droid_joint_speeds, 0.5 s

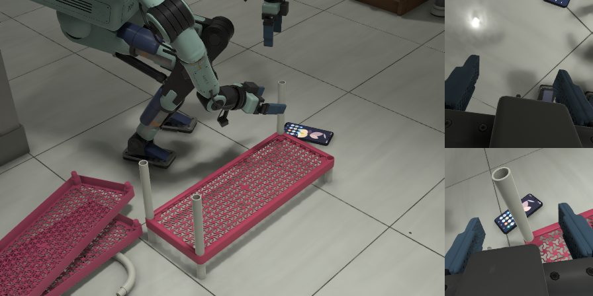R joints 27 94 15 75 -80 -43 -13, 359 -3 226, 54 74 -40, 79 -61 -8, 94. L joints 3 56 -19 104 -2 3 -13, 294 265 296, 0 0 -100, 0 -100 0, 94. Torso joints 42. Camera 756 -1550 1222, -27 76 -59, 95 32 -3

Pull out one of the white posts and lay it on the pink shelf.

[-0.19, 0.30, -0.06, -0.62, -0.30, -0.23, 0.33, 0.00, 0.00, 0.00, 0.00, 0.00, 0.00, 0.00, 0.00, 0.00, 0.000]
